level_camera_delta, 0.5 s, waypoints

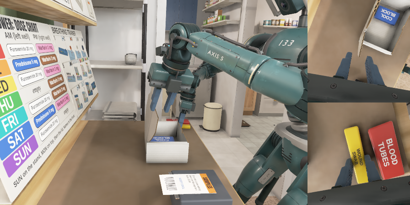R 133 360 1036, -19 98 1, 7 0 100, 27. L 24 174 646, -24 92 31, 95 16 26, 31. Base. Camera 387, 1 24 97, 100 -3 0

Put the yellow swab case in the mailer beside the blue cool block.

R485415448501495500489 L500500500
